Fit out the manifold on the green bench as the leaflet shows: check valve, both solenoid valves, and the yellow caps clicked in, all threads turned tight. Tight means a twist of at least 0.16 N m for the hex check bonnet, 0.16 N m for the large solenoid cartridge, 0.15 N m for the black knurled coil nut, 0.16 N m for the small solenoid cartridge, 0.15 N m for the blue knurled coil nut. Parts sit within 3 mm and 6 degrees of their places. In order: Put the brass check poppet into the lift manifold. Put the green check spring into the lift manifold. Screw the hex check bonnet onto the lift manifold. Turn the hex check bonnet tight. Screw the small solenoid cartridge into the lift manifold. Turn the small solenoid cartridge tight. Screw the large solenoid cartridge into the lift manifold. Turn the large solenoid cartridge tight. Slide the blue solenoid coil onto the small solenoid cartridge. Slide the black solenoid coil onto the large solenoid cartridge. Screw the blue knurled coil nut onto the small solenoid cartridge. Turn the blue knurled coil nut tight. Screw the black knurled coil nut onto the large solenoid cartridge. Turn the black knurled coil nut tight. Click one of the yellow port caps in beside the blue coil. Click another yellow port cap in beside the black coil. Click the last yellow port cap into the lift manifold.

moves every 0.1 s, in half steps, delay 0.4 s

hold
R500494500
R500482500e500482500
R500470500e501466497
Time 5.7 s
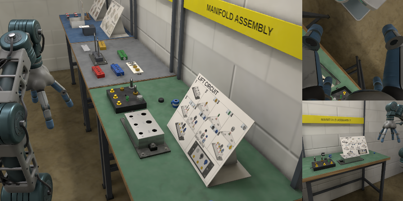C530 R417622451500600500446500584161t500407658i593500658m500593658r407500658e419593388

R500466500e501462497
R500476500e500476500
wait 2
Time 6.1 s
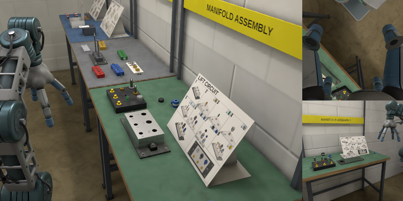C530 R417619451500600500446500584161t500407658i593500658m500593658r407500658e419592389

hold
hold
hold
B503500504
B510500512
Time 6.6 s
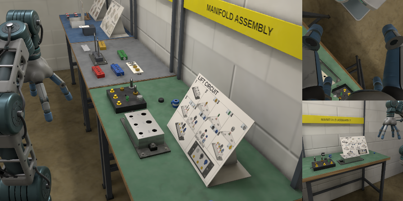C530 R417616451500600500446500584161t500407658i593500658m500593658r407500658e419586389

B518500522
B525501531
B532501539
R498500501 B538502546
B544502553
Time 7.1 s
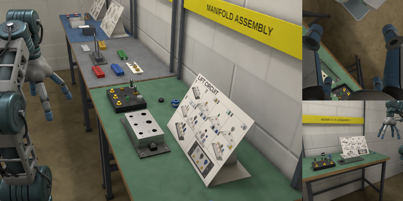C530 R417615453500600500445500583161t500407658i593500658m500593658r407500658e420586390

B550503560
B555503565
B559504570
B562504574
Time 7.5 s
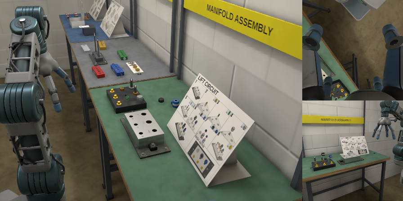C530 R418615465500600500436500576161t500407658i593500658m500593658r407500658e428586404

B564505577
B565505579
B566505579
B567505578
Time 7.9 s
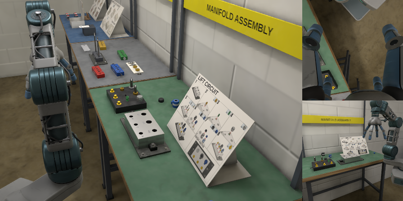C530 R416615487500600500422500562161t500407658i593500658m500593658r407500658e438586429

B566505577
B563505575
B560505572
B557504567
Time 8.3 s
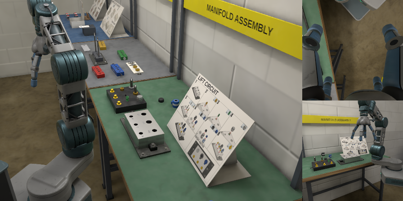C530 R407615513500600500409500541161t500407658i593500658m500593658r407500658e443586461

B553504560
B547503555
B541503549
B535502541
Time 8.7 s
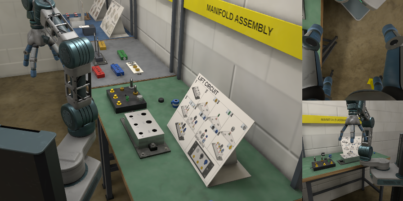C530 R393616535500600500402500518161t500407658i593500658m500593658r407500658e440586494

B529502533
R502500499 B522501524
B514501515
B507501507
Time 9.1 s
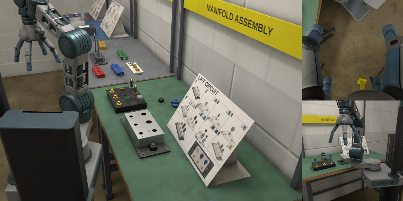C530 R380616549500600500400500501161t500407658i593500658m500593658r407500658e433586517

hold
hold
hold
hold
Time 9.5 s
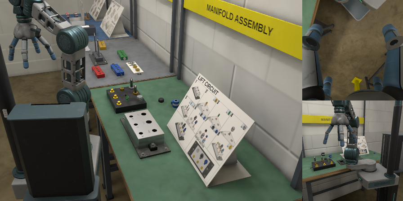C530 R373616556500600500400500493161t500407658i593500658m500593658r407500658e429586527

R518502513500502500500t500502500i498500500m500498500r502500500 B500500500
R539506526t500512500i488500500m500488500r512500500
R565510544500506500500
R581514556500508500500t500511499i489500499m500489499r511500499
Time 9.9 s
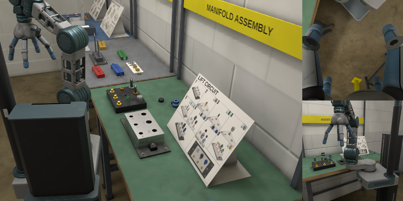C530 R373616556500600500400500493161t500407658i593500658m500593658r407500658e429586528

R592516564500510500500t500511499i490500499m500490499r510500499
R598516567500510500500t500512500i489500500m500489500r511500500
R600516566502512499500t500513500i488500500m500488500r512500500
R600516566502514499500t500513500i488500500m500488500r512500500
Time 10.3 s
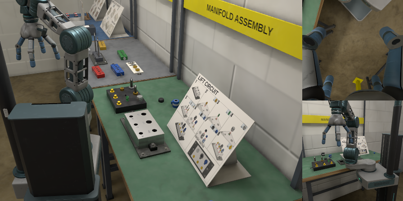C530 R380617561500600500400500495149t500417658i584500658m500584658r416500658e433586527

R598516567502514499500t500512500i488500500m500488500r512500500
R599516569502514499500t500512500i488500500m500488500r512500500
R599516569501514497500t500512500i488500500m500488500r512500500
R599516569501514497500t500512500i488500500m500488500r512500500
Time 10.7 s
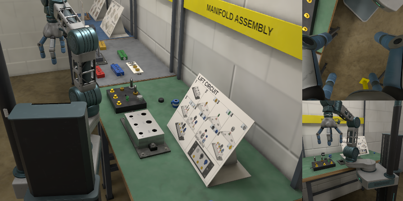C530 R400620575499600499400499502123t500431657i572500658m500572658r428500658e440586524

R599516569502514499500t500512500i488500500m500488500r512500500
R599516569504514498500t500512500i488500500m500488500r512500500
R599516569504514498500t500512500i488500500m500488500r512500500
R599518569501512497500t500512500i488500500m500488500r512500500
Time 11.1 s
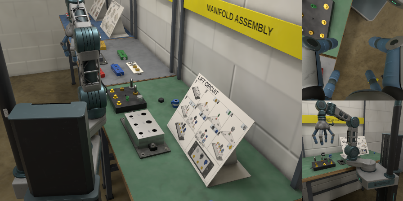C530 R421624589499600499401499512093t500446657i558500658m500558658r442500658e443586526

R599518569501512497500t500512500i488500500m500488500r512500500
R596520566502510499500t500507500i488500500m500488500r512500500
R580532554502508499500t500505500i488500500m500488500r512500500
R560550543502508499500t500503499i495500498m500495498r505500498
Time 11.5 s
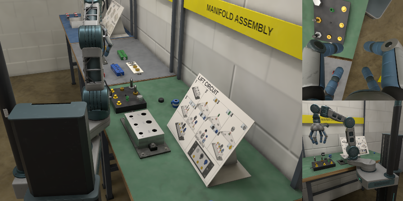C530 R441627603499600500402499522064t500461657i544500658m500544658r456500658e446586535

R532576526t500513495i485500493m500485493r515500493
R513600511t500504499i493500498m500493498r507500498
R501614502t500509496i484500494m500484494r516500494
R497618499502500499500t500494503i505500504m500505504r495500504
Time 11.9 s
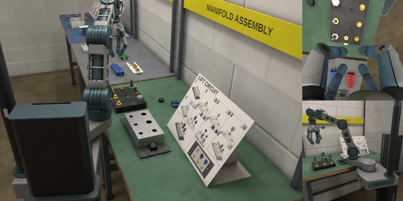C530 R461632615499600499404499529040t500472657i530500658m500530658r470500658e452590549

R497614499
R496604500
R497582499
R498556501
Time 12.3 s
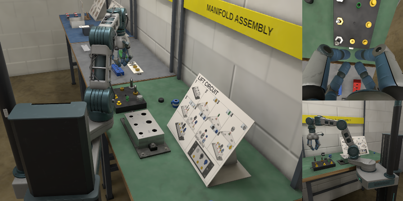C530 R465651619500600499405500531020t500480655i519500654m500519654r481500654e455591548

R498528501
hold
hold
hold
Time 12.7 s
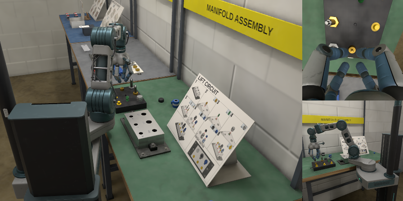C530 R465672619500600499405500531031t500475657i525500657m500525657r475500657e456592549

R498514501e507504501
R499528503
R501534502
R498534501
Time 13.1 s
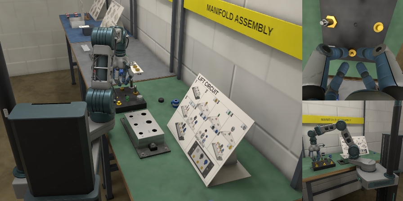C530 R465676619500600500405500531032t500475657i525500658m500525658r475500658e456592550

R498528501
R502520499
R502514499
R500512500
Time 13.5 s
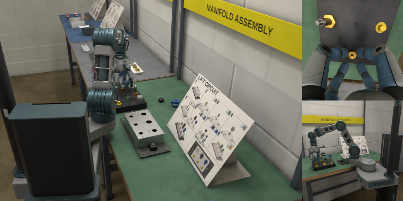C530 R465681619500600500405500531032t500475657i525500658m500525658r475500658e457593551

R498508501
hold
hold
R500504500
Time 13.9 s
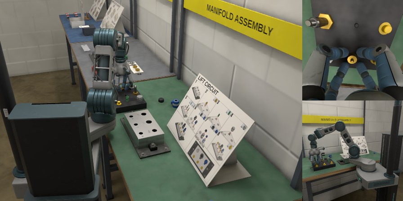C530 R465685619500600500405500531032t500475657i525500658m500525658r475500658e457594553

R500500500t500505500i495500500m500495500r505500500
R500498500
Rt500505500i495500500m500495500r505500500
Rt500505500i495500500m500495500r505500500
Rt500505500i495500500m500495500r505500500
Rt500503500i495500500m500495500r506500500
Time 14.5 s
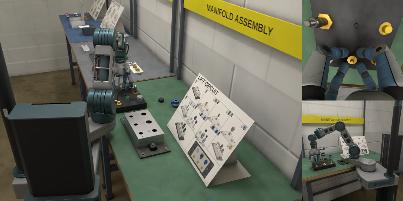C530 R465686619500600500405500531031t500475658i525500658m500525658r475500658e457594552

Rt500502499i497500499m500497499r503500499
Rt500504498i495500497m500495497r506500497
hold
hold
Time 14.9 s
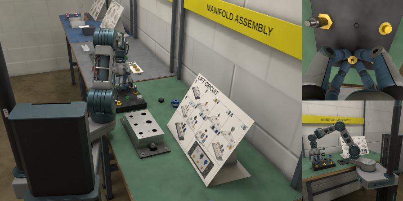C530 R465685619500600500405500531019t500481658i519500658m500519658r481500658e457594552

Rr505500497
hold
hold
R500480500
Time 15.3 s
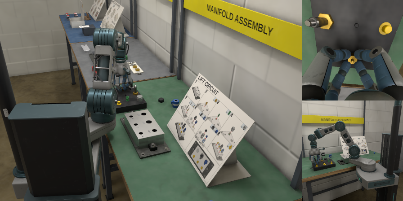C530 R465685619500600500405500531018t500481658i518500658m500519658r481500658e457594552

R502462495
R510456476
R521464452
R534470424
R540474403
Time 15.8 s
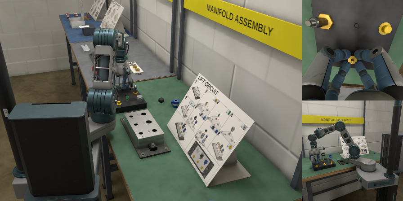C530 R465684619500600500405500531018t500482658i518500657m500518657r481500658e457594552

R546478393
R547482390
R547484390498502501500
R547484390
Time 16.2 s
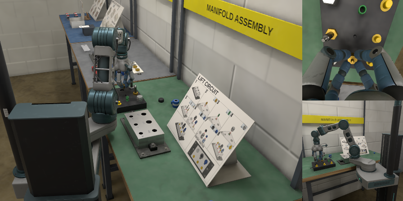C530 R469676610500600500405500531018t500482658i518500657m500518657r481500658e459590542

R547486390
R548488392
R547490390
R547492390e494506414
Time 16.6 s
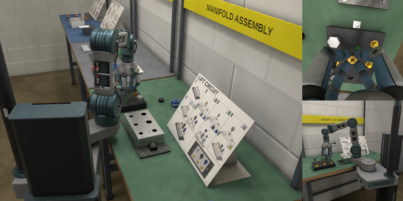C530 R479672587500600501405500531018t500482658i518500657m500518657r481500658e461586520

R545500395
R542506406
R530514434
R518520458
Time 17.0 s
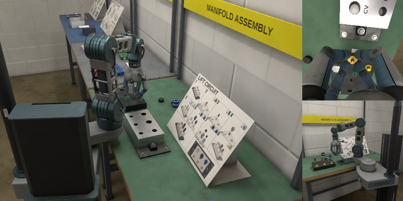C530 R488670564500600501405500532018t500482658i518500657m500518657r481500658e460586500

R507516480
hold
R500500500
hold
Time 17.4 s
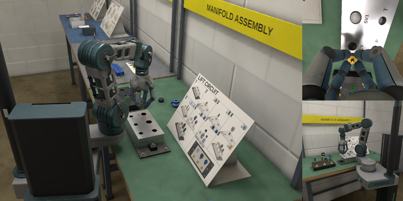C530 R497671545500600501405499532018t500482658i518500657m500518657r481500658e458587487

hold
R503510501
R503520501
R503524501
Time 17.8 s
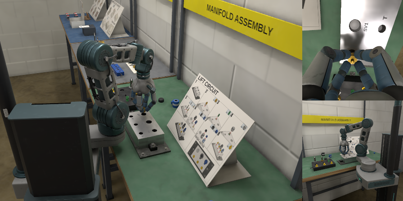C530 R498673543500600500405500532018t500482658i518500657m500518657r481500658e458587486

R500520500
R500512500
R500504500
hold
